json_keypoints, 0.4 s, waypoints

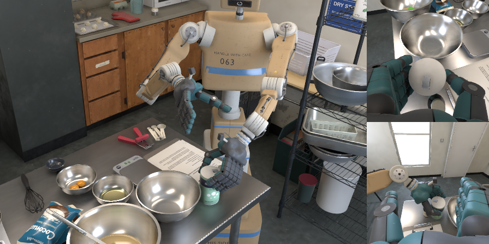R 631 -172 314, 75 58 -31, 61 -79 0, 156, tips 0 -96 181, 43 93 184, 14 93 184, -14 93 184, -43 93 184. L 759 -149 112, 35 -61 -71, -87 -50 0, 73, tips 0 50 180, 43 -49 183, 14 -49 183, -14 -49 183, -43 -49 183. Camera 1987 -273 1113, -85 1 -53, -1 100 3
{"right": {"points": [540.5, -241.3, 351.8, 576.7, -101.8, 314.3, 684.7, -241.3, 314.6], "thumb": [0.0, -95.9, 180.6], "index": [42.7, 93.1, 183.5], "middle": [14.2, 93.1, 183.5], "ring": [-14.2, 93.1, 183.5], "little": [-42.7, 93.1, 183.5]}, "left": {"points": [716.6, -75.5, 196.7, 718.1, -172.3, 111.8, 799.2, -125.9, 111.8], "thumb": [0.0, 50.5, 179.7], "index": [42.7, -48.7, 183.3], "middle": [14.2, -48.7, 183.3], "ring": [-14.2, -48.8, 183.3], "little": [-42.7, -48.7, 183.3]}}

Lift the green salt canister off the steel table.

{"right": {"points": [540.4, -241.4, 351.8, 582.3, -109.1, 314.4, 679.0, -234.2, 314.7], "thumb": [0.0, -83.2, 180.5], "index": [42.7, 78.5, 183.8], "middle": [14.2, 78.5, 183.8], "ring": [-14.2, 78.5, 183.8], "little": [-42.7, 78.5, 183.8]}, "left": {"points": [720.0, -72.6, 213.1, 727.3, -166.0, 128.4, 795.8, -126.9, 127.9], "thumb": [0.0, 28.5, 176.8], "index": [42.7, -38.4, 182.3], "middle": [14.2, -37.8, 182.2], "ring": [-14.2, -37.4, 182.3], "little": [-42.7, -38.3, 182.2]}}
